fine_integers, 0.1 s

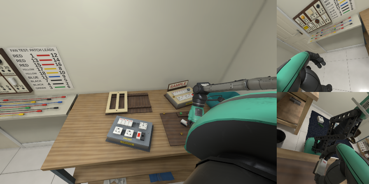R 195 -519 105, -1 -2 -100, -61 79 -1, 41, tips 15 17 124, 24 73 126, 6 73 125, -10 41 57, -22 41 52. L 423 520 378, 0 -1 -100, -100 0 0, 55, tips 15 -12 124, 24 -81 126, 6 -82 125, -10 -40 66, -21 -39 60. Base. Head -35 37. Camera 93 -51 637, 64 -46 -61, -58 -82 1
19510,-51896,10453,10029,-29626,180,4059,1517,1710,12416,2367,7269,12552,637,7269,12545,-974,4143,5705,-2180,4092,5199,42344,51967,37797,22201,-22146,24,5464,1524,-1188,12421,2422,-8146,12554,622,-8159,12528,-965,-3988,6605,-2105,-3872,6003,0,0,0,-6170,6407

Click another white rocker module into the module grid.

20925,-50450,10532,7274,-30478,54,2569,1589,2770,12284,2266,6628,12450,619,6805,12388,-1026,4227,5627,-2143,4087,5192,42347,51995,37784,22188,-22156,22,5506,1519,-1128,12421,2426,-8151,12552,628,-8210,12520,-969,-4000,6585,-2080,-3863,5998,-6,-13,-1,-6170,6407
